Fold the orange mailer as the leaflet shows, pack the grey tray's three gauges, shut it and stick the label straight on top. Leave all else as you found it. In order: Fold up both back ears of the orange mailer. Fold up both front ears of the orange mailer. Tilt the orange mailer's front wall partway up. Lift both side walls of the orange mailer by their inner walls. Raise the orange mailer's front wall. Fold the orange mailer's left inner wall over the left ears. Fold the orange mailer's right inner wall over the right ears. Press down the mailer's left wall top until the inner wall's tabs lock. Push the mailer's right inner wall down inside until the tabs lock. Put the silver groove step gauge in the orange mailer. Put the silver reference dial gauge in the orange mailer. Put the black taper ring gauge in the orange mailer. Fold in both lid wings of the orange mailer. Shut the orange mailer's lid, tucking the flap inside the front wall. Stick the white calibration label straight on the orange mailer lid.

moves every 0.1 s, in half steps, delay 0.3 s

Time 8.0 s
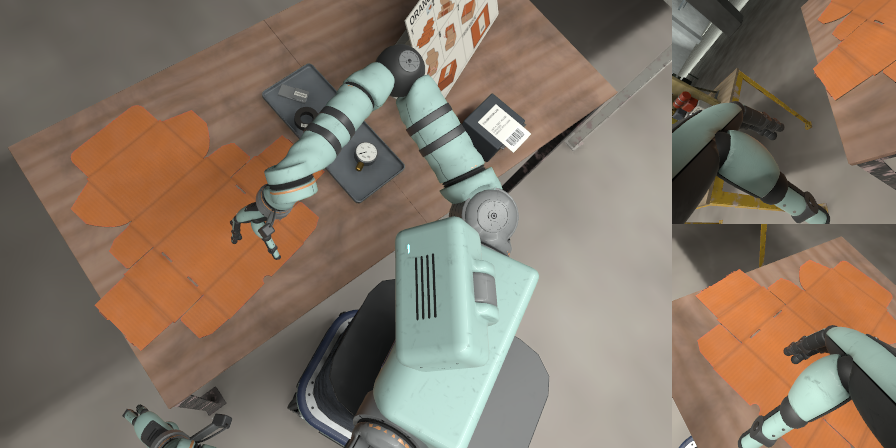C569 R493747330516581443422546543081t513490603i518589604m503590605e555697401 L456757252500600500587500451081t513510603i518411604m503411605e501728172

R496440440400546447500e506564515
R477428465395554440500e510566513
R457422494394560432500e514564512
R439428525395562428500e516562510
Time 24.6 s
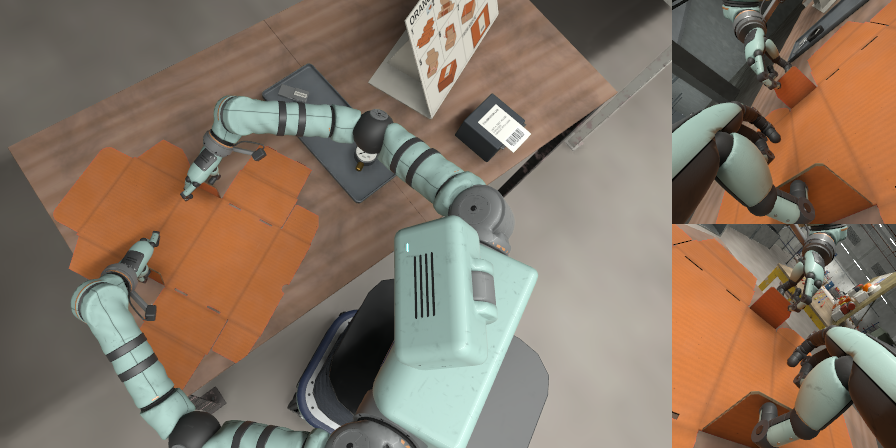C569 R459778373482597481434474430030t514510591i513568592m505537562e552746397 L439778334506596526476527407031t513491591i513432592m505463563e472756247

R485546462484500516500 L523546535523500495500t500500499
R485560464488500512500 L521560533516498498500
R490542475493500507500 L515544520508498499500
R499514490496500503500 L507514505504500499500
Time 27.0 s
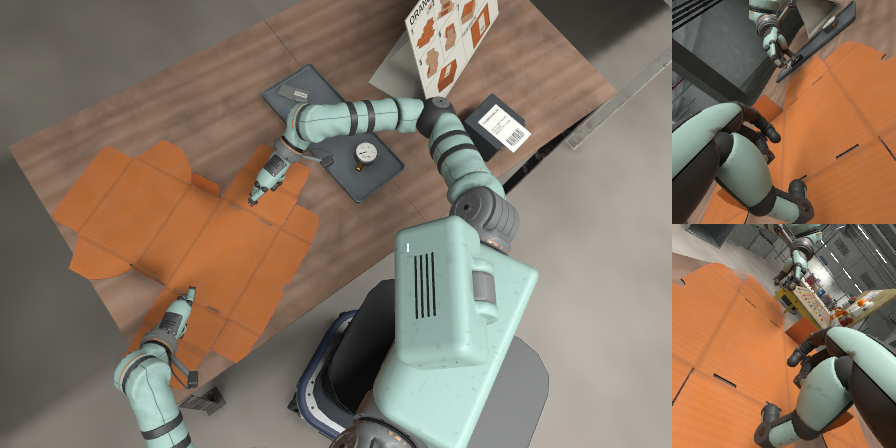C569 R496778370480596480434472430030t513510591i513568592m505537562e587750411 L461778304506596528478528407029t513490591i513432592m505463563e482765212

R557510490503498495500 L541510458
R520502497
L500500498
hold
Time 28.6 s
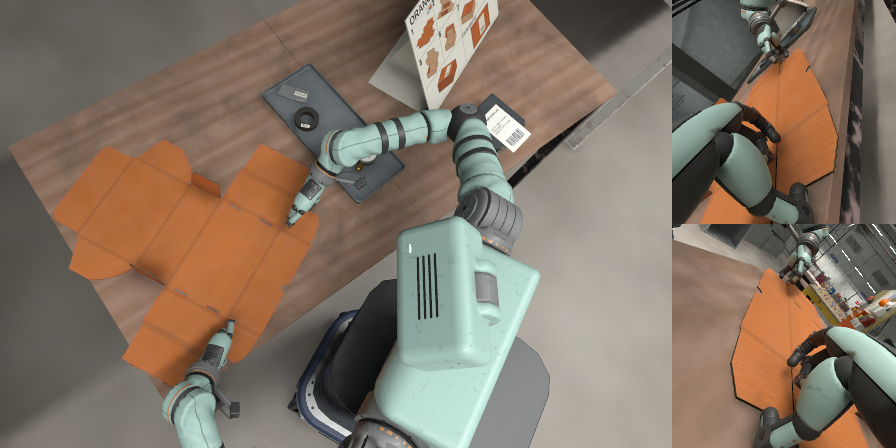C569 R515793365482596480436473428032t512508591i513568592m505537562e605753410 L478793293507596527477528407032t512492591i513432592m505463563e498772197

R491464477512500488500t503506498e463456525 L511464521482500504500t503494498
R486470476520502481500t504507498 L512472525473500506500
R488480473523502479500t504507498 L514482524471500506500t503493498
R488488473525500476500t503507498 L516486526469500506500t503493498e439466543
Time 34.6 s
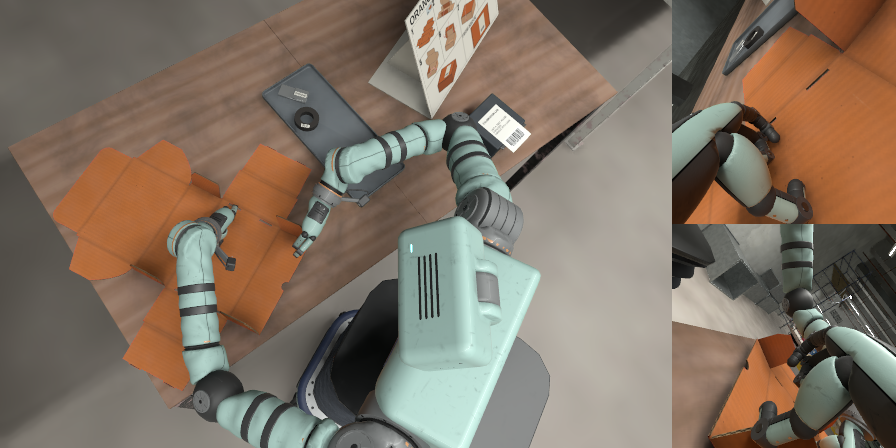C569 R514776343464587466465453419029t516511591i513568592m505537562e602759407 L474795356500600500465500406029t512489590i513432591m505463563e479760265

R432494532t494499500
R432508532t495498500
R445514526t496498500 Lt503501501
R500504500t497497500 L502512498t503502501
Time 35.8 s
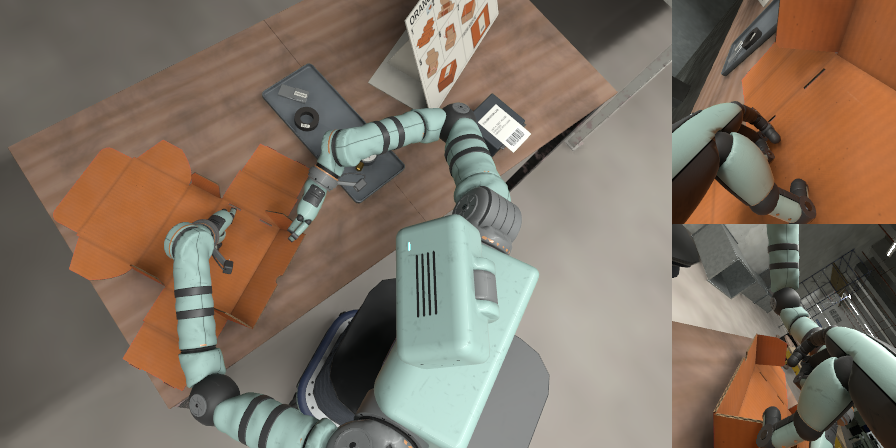C569 R513769350463587466465453419031t511509591i513568592m505537562e600754410 L472792352499600500463499407030t514490591i513432592m505463563e478759263

R490518590506510485500 L461476409504498497500t499500500
R464528590509514481500 L456488405504494497500t499500500e497506418
R452532590511516478500 L454490403504494497500e502506417
R450534590511518478500 L456488401504494497500
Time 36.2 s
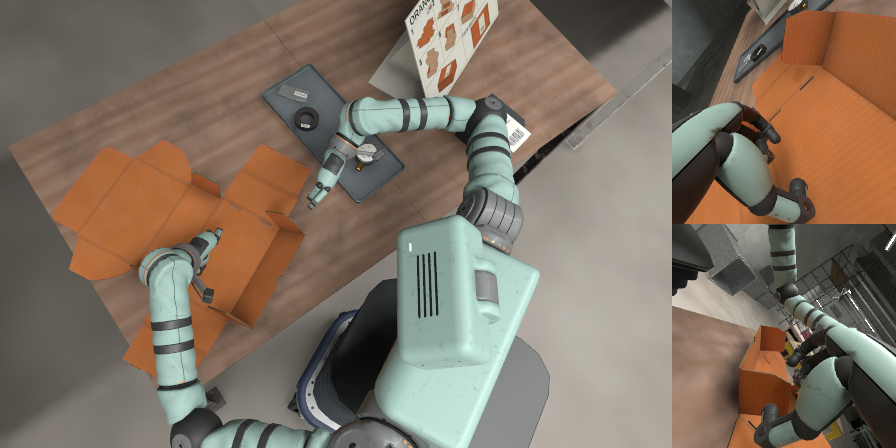C569 R521769369466588468461456419030t513510591i513568592m505537562e615747410 L466781335500600502461502408029t514489591i513433591m505463563e472755248

R450534590511518478500 L458488403506494497500
R450534588511518478500 L460490403506494497500
R453530583511518480500 L458494403506492497500
R471518551508512487500 L458502403508490497500
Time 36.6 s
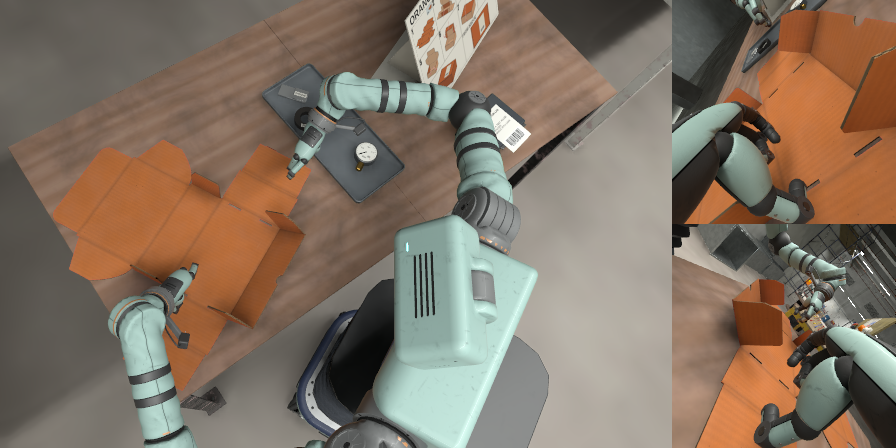C569 R511777390477595477446468422030t513510591i513568592m505537562e606745413 L456779315502600506465506406029t513489591i513432591m505463563e472756229

R492506517 L462512402512488496500e535512432
L464518402514484496500e542518438
L467518410514484496500
L480510446
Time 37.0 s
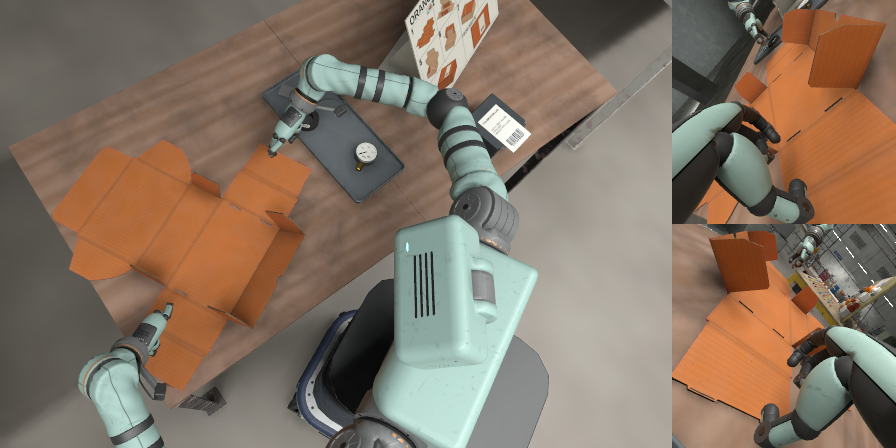C569 R503783404487598483435479427030t513510591i513568592m505537562e593745413 L447779294503599512472513405029t513489591i513432591m505463563e476755211

L494502483502498500500
hold
L502498502
hold
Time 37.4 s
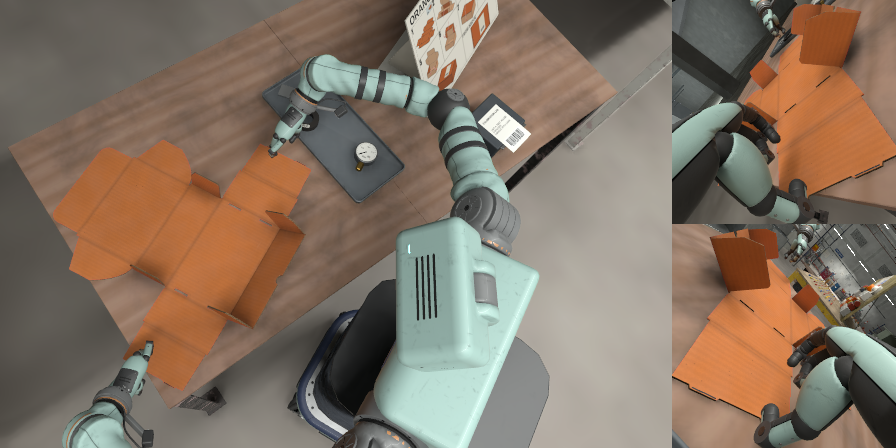C569 R504783404486598484435479427030t513510591i513568592m505537562e593745413 L441783279504598521480521404029t513489591i513432591m505463563e484757200

R502496498
L504496497
hold
R502496500
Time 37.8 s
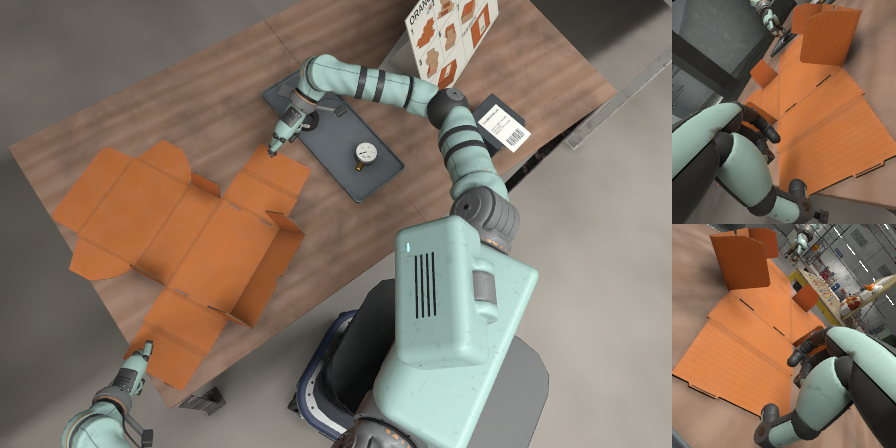C569 R503783404487598484435479427030t513510591i513568592m505537562e593745413 L441783280504598521480521404029t513489591i513432591m505463563e484757200

hold
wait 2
R499528494 L505526503500504500500
R499556490 L505552507500506500500
R499556492 L505550507
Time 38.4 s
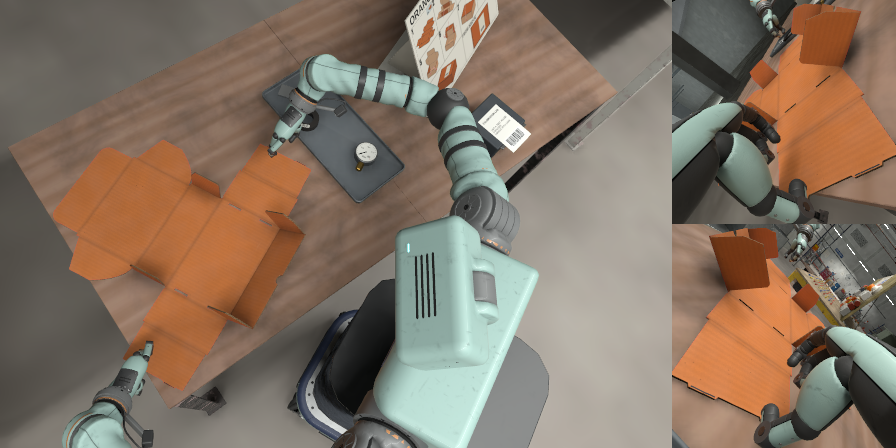C569 R503783404487598484435479427030t513510591i513568592m505537562e593745413 L441783279504598521480521404029t513489591i513432591m505463563e484757199

R499536492 L505536507
R496516484 L510520513
R493502477498500502500 L513504518502500500500
R496490482489500510500 L510490513514500496500
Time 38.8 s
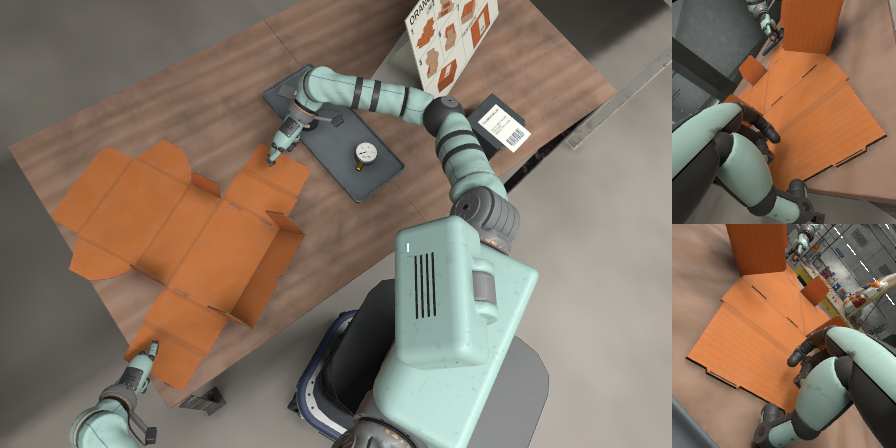C569 R503793403487598484435479427030t513510591i513568592m505537562e592750411 L442792281505598520477521405029t513489591i513432591m505463563e485762202

R499480494478500519500 L505480505527500494500
R499472496477500521500t502503499 L502472502531500494500
R499468492482500517500 L505468503523500495500t501497499
R496462484496500503500t502505499 L510462513504500499500t502496498
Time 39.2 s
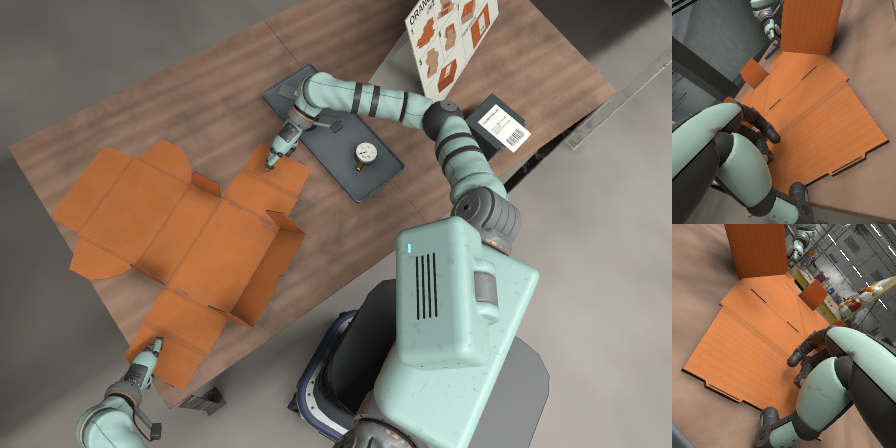C569 R502793400482596479436473428032t512508591i513568592m505537562e592752410 L443793283506596527478528406032t512492591i513432591m505463563e486764203

R488458475512500488500t502506498 L513460520484500504500t502495498
R486466472522500481500 L514466526473500506500t503494498
R486478472525502476500t503507498e470450516 L514476528467500507500t503494498
R486486470527502474500t503506498 L514484530465500507500t503494498
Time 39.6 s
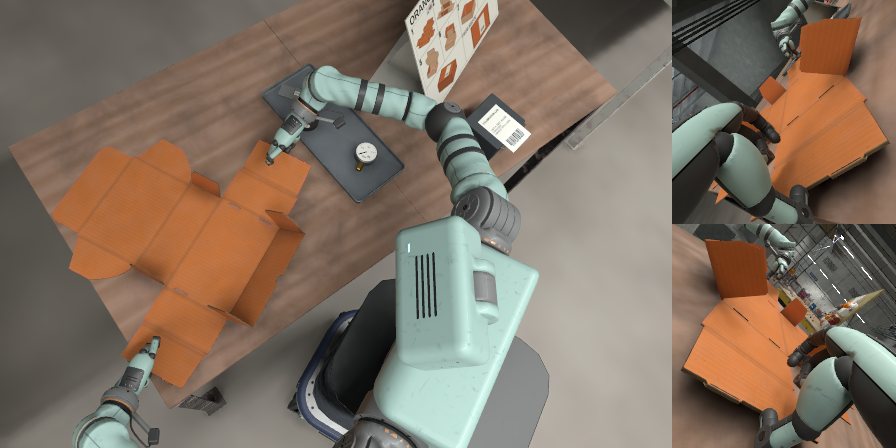C569 R501786399476593473438464430033t511507592i513568592m505537562e594753410 L444786285508593535478536409033t511493591i513432591m505463563e488765202

R486490470527500476500t503506498 L516490530465498507500t503494498
R483492466527500476500 L517492532465498507500
R483494464527502476500 L519494536465500507500t504496498
R480496458522502481500t503503499 L522496541471500506500t504497499
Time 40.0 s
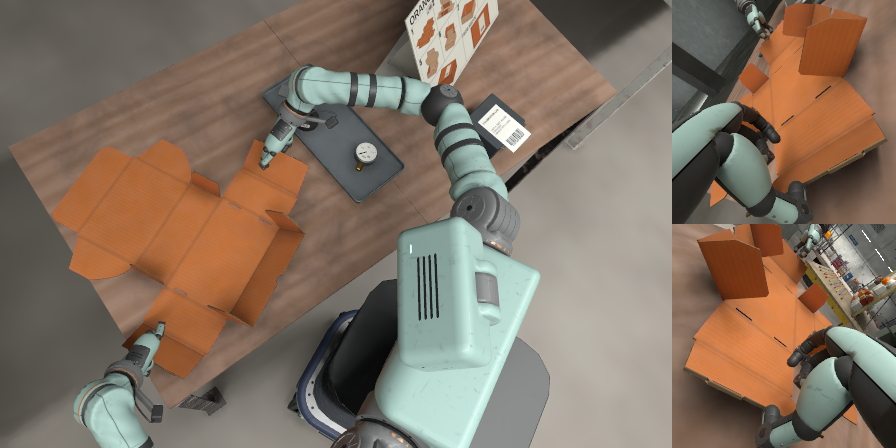C569 R499780395494600494434491425029t512510591i513568592m505537562e588742414 L446780288502600509476509403030t512490590i513432591m505463563e479755204

R480498456514500486500 L522496543480500505500
R485498466498500500500t503501500 L519498534502500498500t503499500
R491500477482500515500t503499500 L513500520523500493500t503501500
R496498484473500524500 L510500511535498491500e526548480
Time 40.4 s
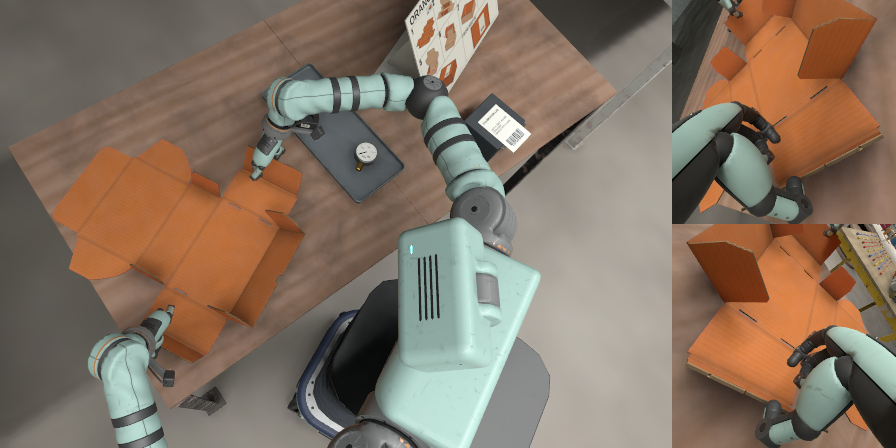C569 R496777388510599512434516426026t513514590i513568592m505537562e577734413 L449777295496599485477484404026t513486590i513432591m505463563e471746214

R499494490469500527500t501497501 L507500507539498490500t502503501
R499492492469500527500t499497501 L506502503539500490500t502504501
R499496492471500526500 L506506503539500490500t501505501
R499500490471500526500 L506510503539500490500t501506501
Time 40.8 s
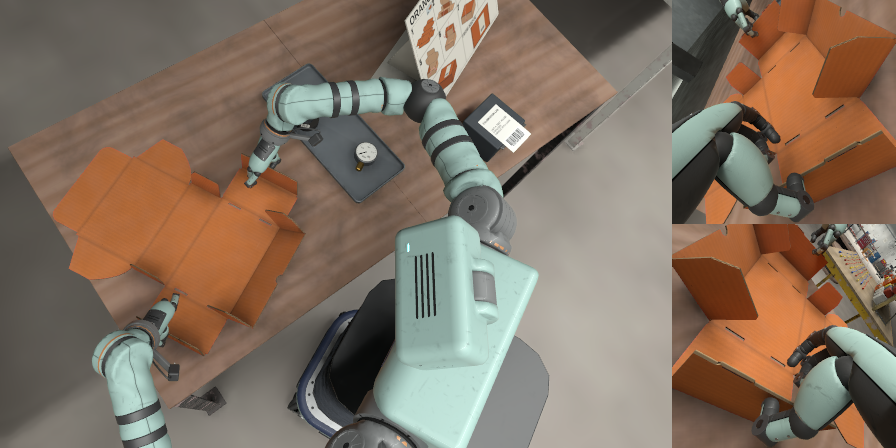C569 R493777383499600499434499425026t516514590i513568592m505537562e578737413 L451776300500600501477501403025t514485589i513432591m505463563e472749214

R496504488471500524500t499499500 L507516505539500490500
R494510483473500524500t499499500 L508524511537500491500t501509501
R489518477475500522500t498500500 L510528517535498491500t501507501
R488540469480500517500 L515542524525498494500t500504500
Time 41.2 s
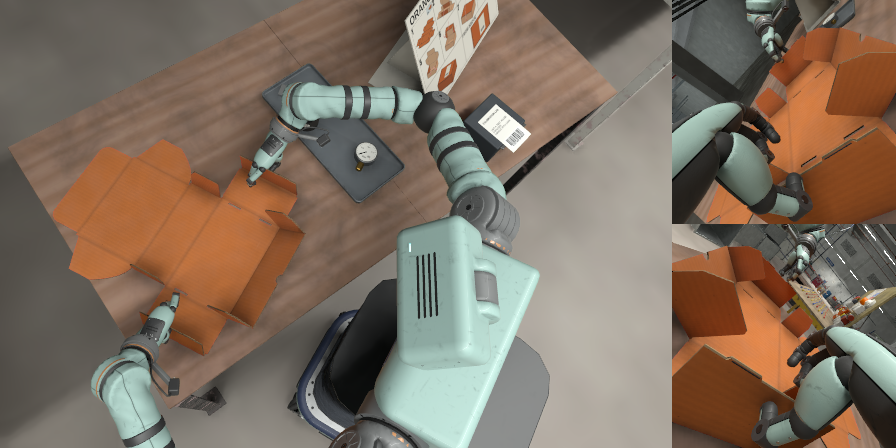C569 R492776381480595478437470428029t514511591i513568592m505537562e585746412 L453775302506596529477529407023t513483590i513432591m505463563e479759210

R487558463487500510500 L521556531516500496500t500502500
R492542475495500505500 L515540522t499500500
L505514507
R500502498 Lt500498499
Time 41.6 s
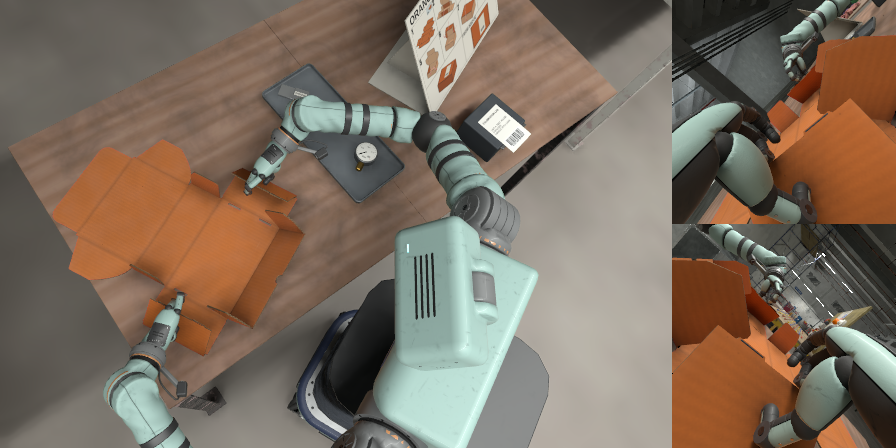C569 R489783376467587463443450435030t513510591i513568592m505537562e588759407 L455783307512587548480550416033t514493591i513432591m505463563e487772212

Lt499498499
L502500500502500500500t499497499
R502498500
L500498500
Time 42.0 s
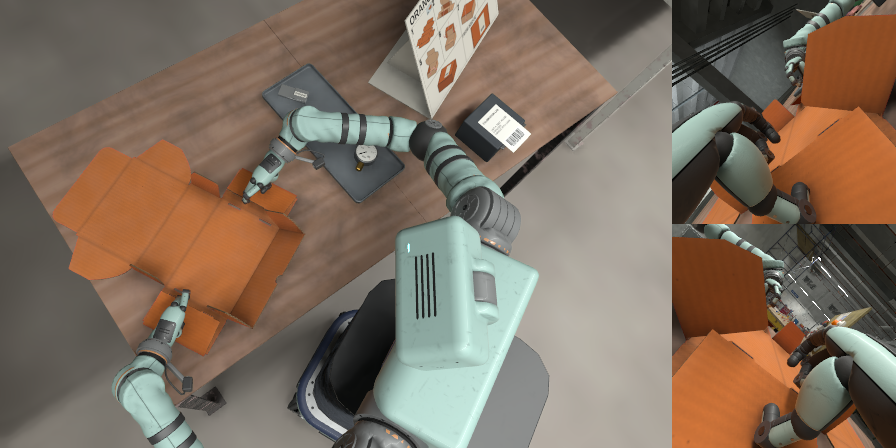C569 R488787374466586462443449436029t513511591i513568592m505537562e587763404 L456787309512586549480551416032t514492591i513432591m505463563e490775215

hold
Lt500499500
R502500500 L502498498
R506504511t501499499 L494504487
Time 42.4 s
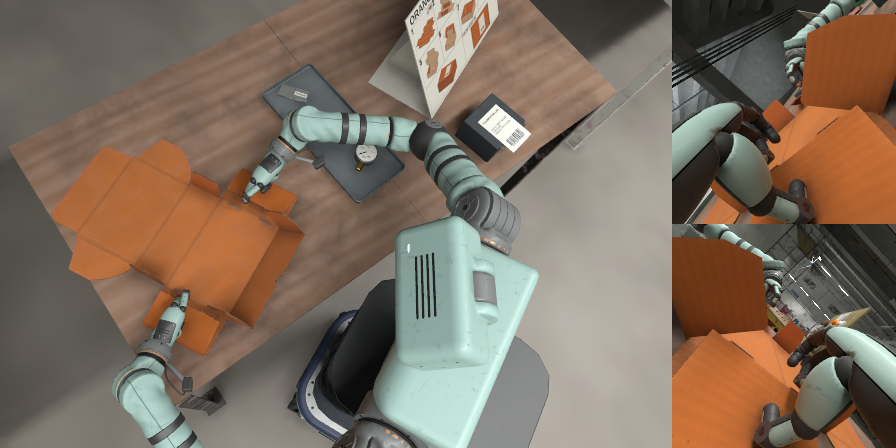C569 R488787374466586462443449436029t513511591i513568592m505537562e587763404 L456787309512586550480552417029t513489591i513432591m505463563e490776215

R511510523 L486510474498500500500
R519514534505500495500 L481514464492500503500t500501500
R522516539511500490500 L480516460486500504500
R519516536513500490500 L483518462484500504500t500502500
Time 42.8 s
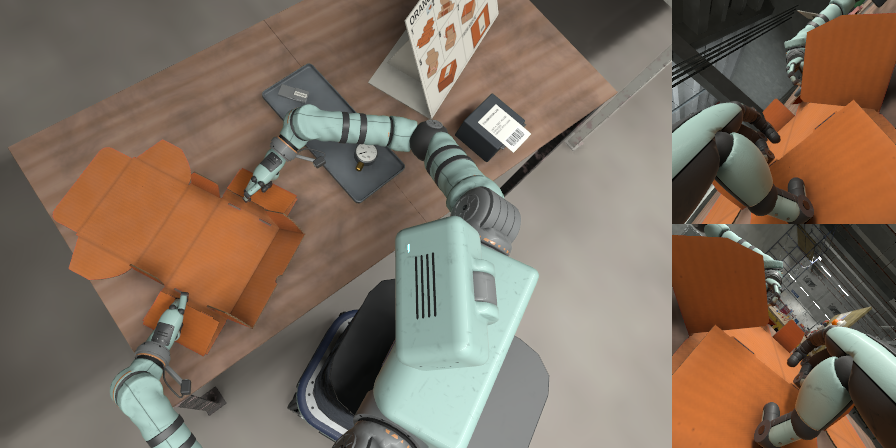C569 R489788375466586462443449436029t513511591i513568592m505537562e587763404 L455788307512586550480551417028t513488590i513432591m505463563e490775214

R514516526511500490500t500499500 L488516473486500504500
R500510500i499500500 L502510500i500500501
R488500475i499499500 L514500524
R490488475 L514488524i500499501
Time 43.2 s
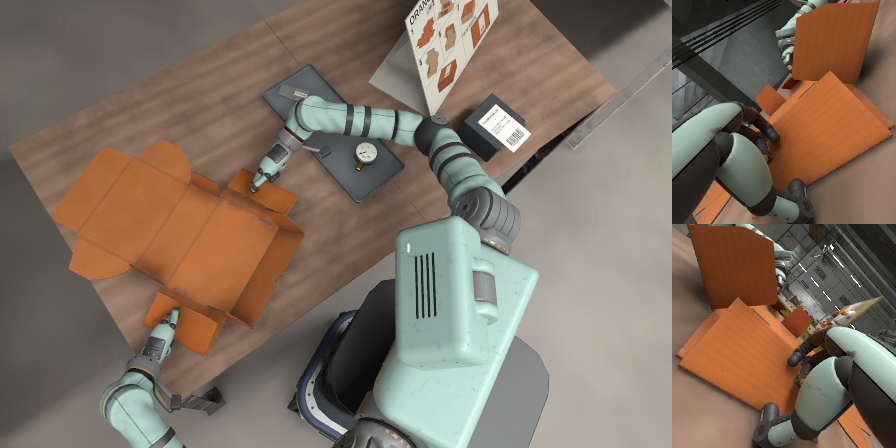C569 R493792383472590468440457432029t513511590i513569592m505537562e589761406 L451792299510590542479543412029t513489591i513432591m505463563e489773210

R494476483498500502500 L508476517502500498500
R494464487495500505500t501504499 L508464513508500497500t502495499
R496456484491500507500t502506499i500501500 L512456512512500496500e501504508
R495454478487502510500t502507498 L514454514516500496500t503493498i500499500
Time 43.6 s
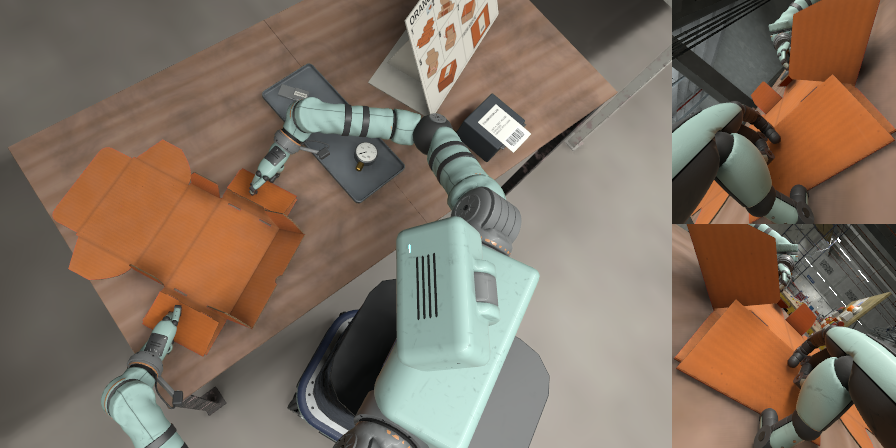C569 R492791382474592470439460431033t512506592i513567591m505537562e588760406 L452791301509592539478540411033t511494592i513433592m505463563e488772211

R490454475486502512500t502508498 L515454520518500496500t503492498
R488458471486500512500t503508498 L516458526518500496500t504493498
R485462464486500512500t503506498 L519460534518500496500t503497500
R477464455486500512500 L522464543518498496500i500504499m500500499
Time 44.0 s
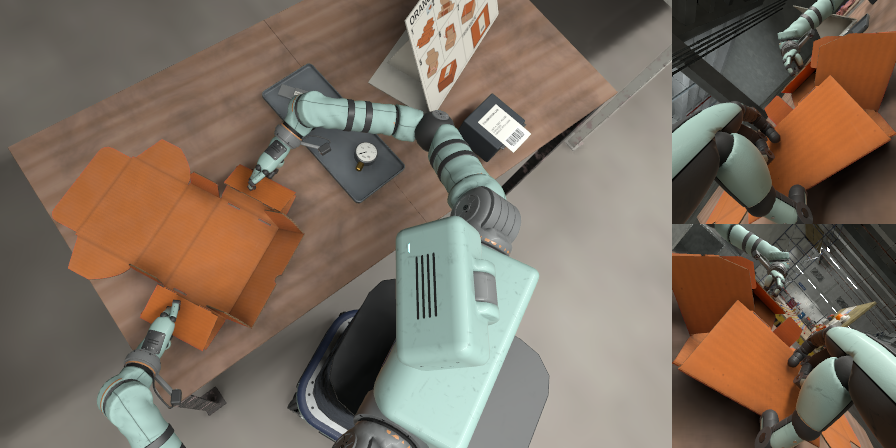C569 R492781380469588465441453434032t511508591i513568591m505537562e589758407 L453781303511588546479547414032t511492591i513431592m505463563e487771211

R474468443486500512500e478516489 L528466553518498496500t501500501m500500497
R468484434486500512500t502499500 L535484566520500495500t501502501i500500499m500501500
R468502430488500512500t502497501 L538504569518500496500t501503500i500498500m500500501
R479508452491500507500t501495501 L527512547512500496500t500507501
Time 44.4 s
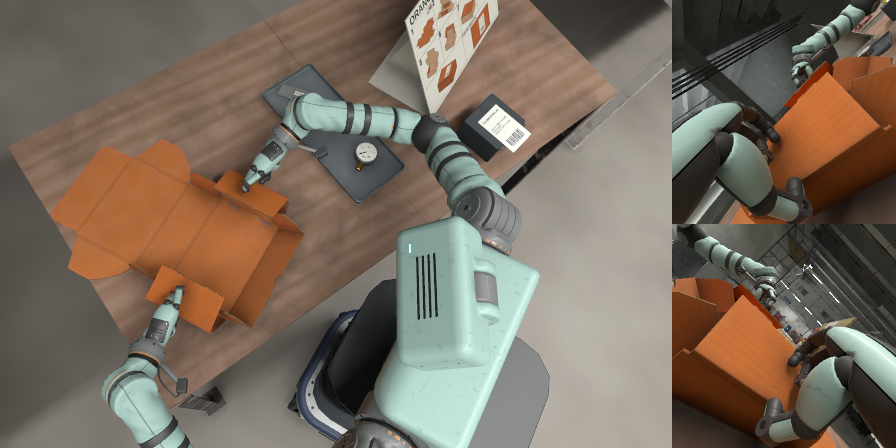C569 R488772372462582457446443439025t513515589i513568591m505537562e587759406 L456772310513582556481557420027t512487590i513433591m505463562e487772214

Rt500495501
R501496494 Lt500503500
R506496501t499496501 L501494494500500500500
R518500528505500495500 L488498469492500501500t501500500
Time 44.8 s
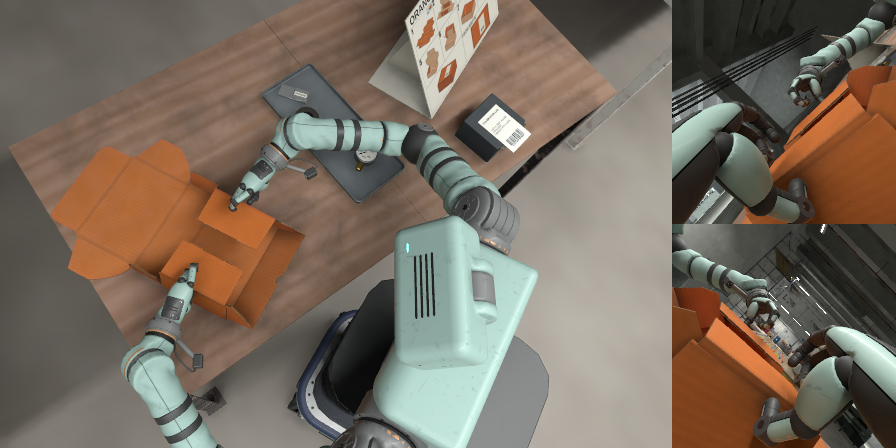C569 R482772362458576451449436443026t515513590i513568591m505537562e582765402 L462772322515576563482565426029t513490591i513432591m505463562e489777222

R528504557513500490500 L472504441484500504500
R533520566518500485500 L467520434479500507500
R533532564520500483500t499500500 L469532436477500505500t500499499
R533518566518500483500t499501500 L468518434477500505500t500499500
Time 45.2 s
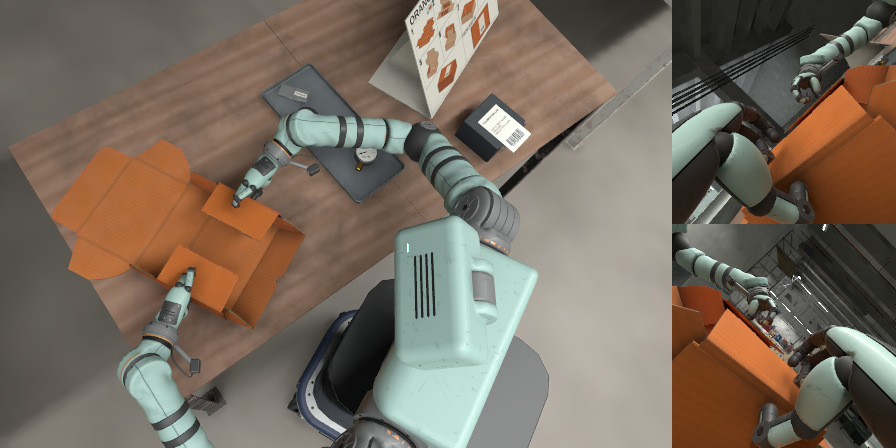C569 R485773366459579454448438441031t514509591i513568591m505537562e584764403 L460773317515579560482562423031t513491591i513432591m505463563e489776220

R536494572518500483500 L464494428477500505500t500499500i500500501
R533462564520500483500t500501500 L467462436477500505500
R525440549518500485500 L477442451477500505500
R514456526511500490500 L488456471484500504500
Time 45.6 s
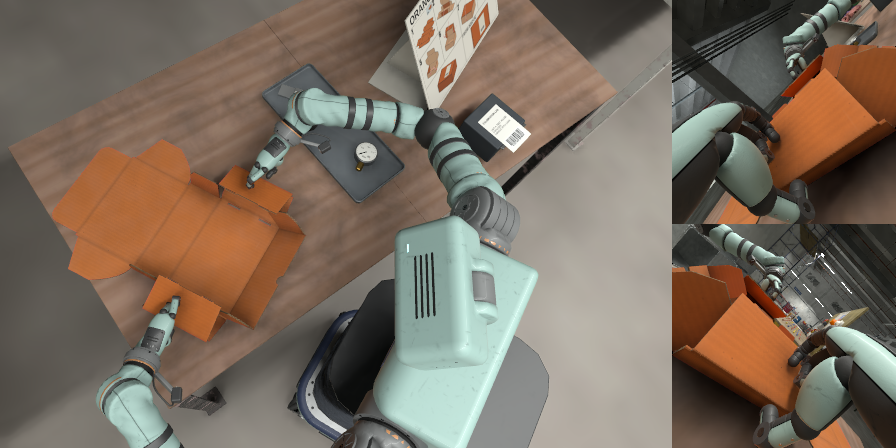C569 R492777381469588465441453434031t513509591i513568591m505537562e589757408 L452777302511588546479547414030t513490591i513432591m505463563e486770210

R505484507
hold
R502498500 L502498500
B500501499
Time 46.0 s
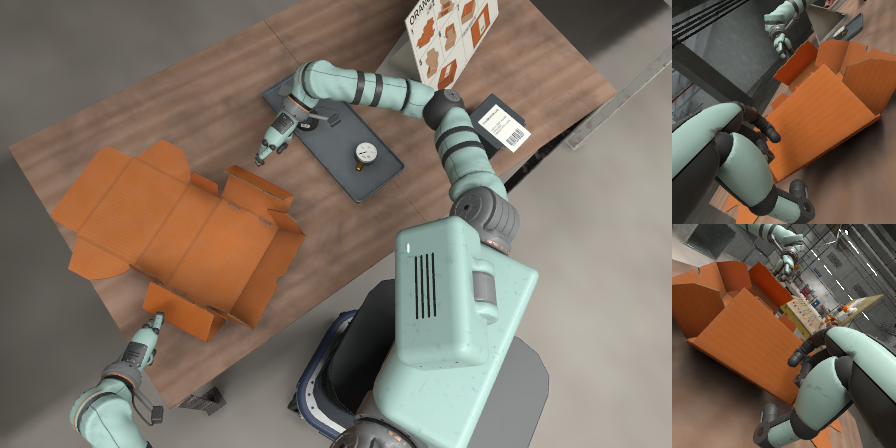C569 R497769390477594474438466430030t513510591i513568591m505537562e591745413 L447769292508594533478534409030t513490591i513432592m505463563e481757204

B501506492
B504517478
B508529463
B511539450
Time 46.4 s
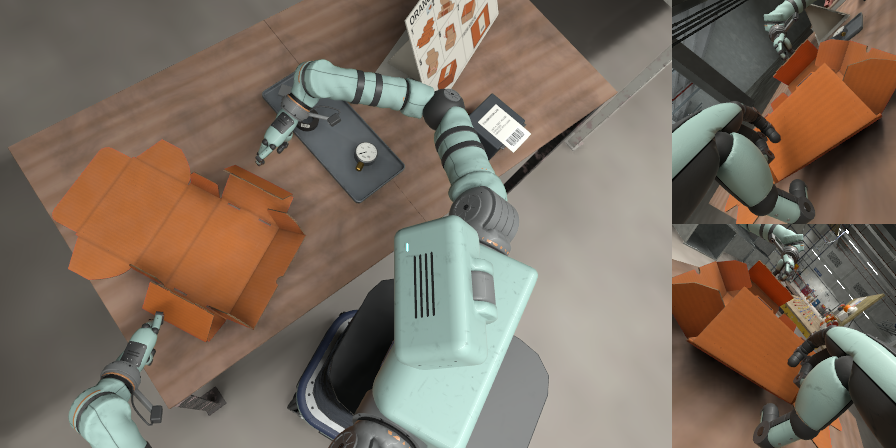C569 R497769391477594474438466430030t513510591i513568591m505537562e591745413 L447769293508594533478534409030t513490591i513432592m505463563e481757204

B513546440
B514552433
B515553431
B515552432
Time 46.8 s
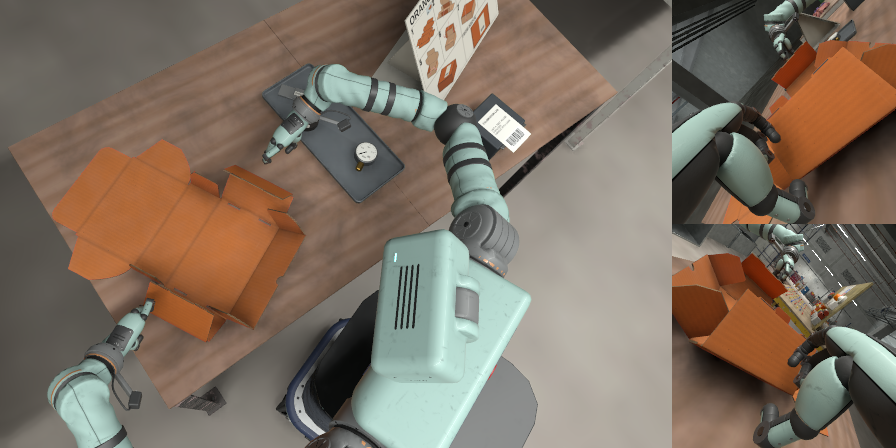C569 R501769391474594477429466438030t513510591i513568591m505537562e596745403 L440769300512594532467534412030t513490591i513432592m505463563e465757207

B514548437
B511541446
B508532458
B505521472
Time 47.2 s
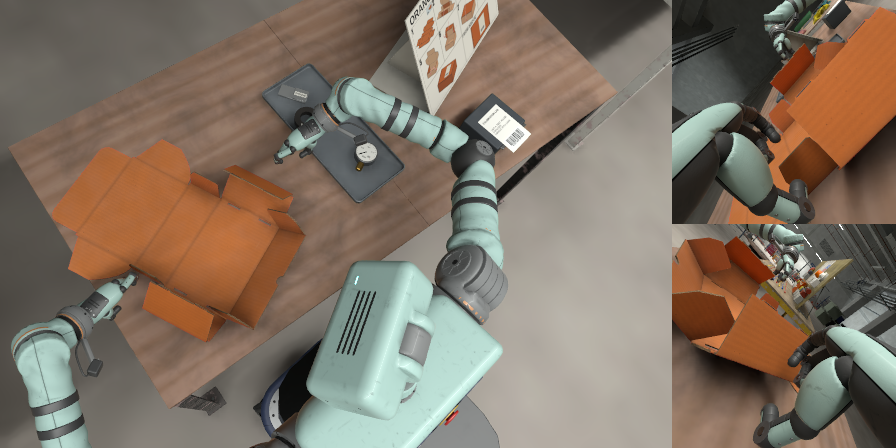C569 R509769390470594483418466454030t513510591i513568591m505537562e604745383 L430769314519594529449535421030t513490591i513432592m505463563e435757218

B503509488
hold
hold
hold
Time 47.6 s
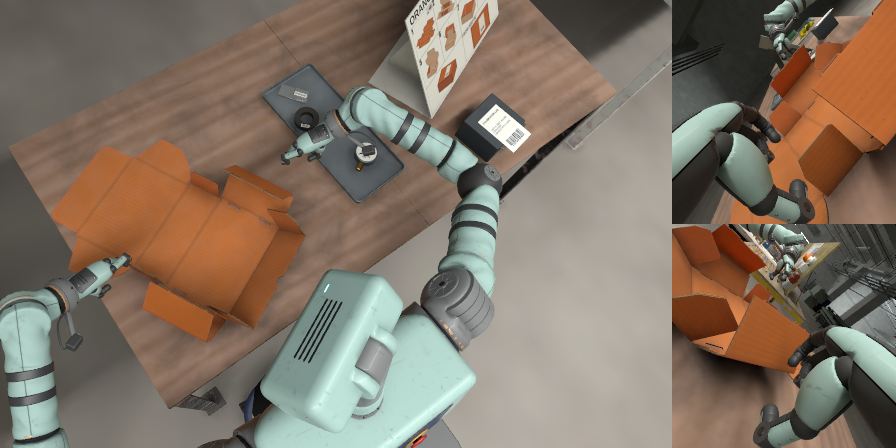C569 R512769389469594487413466464030t513510591i513568591m505537562e608745369 L425769322522594527441535427030t513490591i513432592m505463563e418757228

R497496496
hold
hold
hold
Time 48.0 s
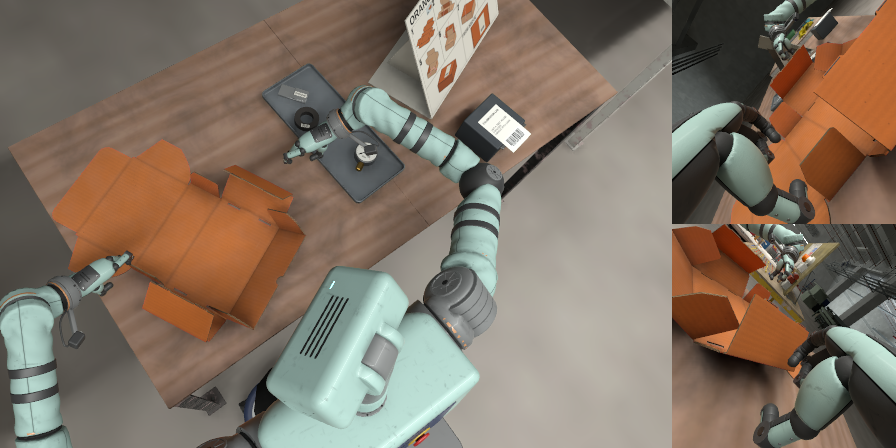C569 R513769390468594486413466464030t513510591i513568591m505537562e608745369 L426769323522594527441534427030t513490591i513432592m505463563e418757228

hold
hold
Lt501502505i500496506m500500507
Lt502509511i501488512m499492525
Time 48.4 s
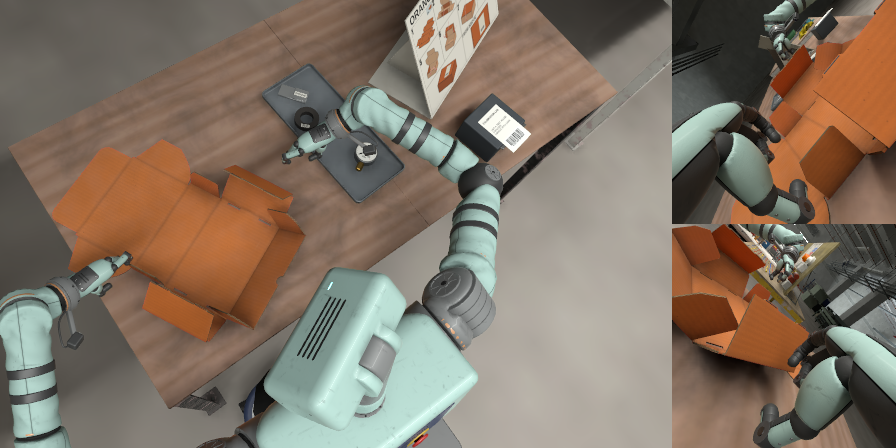C569 R513769389468594486413466464030t513510591i513568591m505537562e607745369 L426769323522594527441534427030t513490591i513432592m505463563e418757228

Lt500516512i503485512m498468539
Lt498517508i504484506m499455535
Lt499512502i504491501m499456519
Lt499506500m500472504
